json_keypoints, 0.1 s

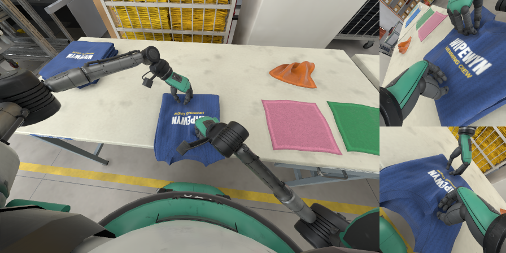R 338 -10 824, -1 1 -100, 93 37 0, 10, tips 15 34 124, 21 59 125, 4 59 125, -13 55 122, -27 56 109. L 515 88 821, -1 0 -100, 5 100 0, 14, tips 14 -32 124, 21 -61 125, 4 -62 125, -13 -62 122, -27 -64 109. Base. Head 6 53. Camera 128 7 1271, 49 6 -87, 10 -100 -1
{"right": {"points": [338.7, -11.3, 943.5, 323.9, -15.9, 823.6, 351.8, -4.8, 823.5], "thumb": [15.3, 34.2, 124.2], "index": [21.5, 59.4, 125.0], "middle": [4.0, 59.0, 125.0], "ring": [-12.5, 54.6, 121.9], "little": [-27.5, 56.3, 109.3]}, "left": {"points": [515.7, 87.0, 941.2, 515.9, 104.7, 821.3, 514.1, 70.3, 821.2], "thumb": [14.0, -32.0, 124.5], "index": [21.2, -61.3, 125.4], "middle": [4.4, -61.7, 125.3], "ring": [-12.5, -62.1, 121.7], "little": [-27.1, -63.8, 109.4]}, "base": [0.0, 0.0, 0.000], "head": [0.099, 0.919]}

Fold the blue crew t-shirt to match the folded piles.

{"right": {"points": [329.4, -7.3, 941.2, 313.9, -12.5, 821.3, 343.5, -2.2, 821.1], "thumb": [15.6, 33.6, 123.6], "index": [21.6, 59.6, 125.1], "middle": [4.0, 59.8, 125.6], "ring": [-12.5, 54.4, 121.8], "little": [-27.2, 56.6, 109.3]}, "left": {"points": [511.3, 81.5, 938.9, 511.2, 98.8, 818.9, 507.9, 65.1, 818.9], "thumb": [15.9, -33.0, 124.5], "index": [21.1, -61.3, 125.3], "middle": [4.4, -61.1, 125.4], "ring": [-12.6, -62.7, 121.7], "little": [-27.1, -63.7, 109.4]}, "base": [0.0, -0.1, 0.000]}
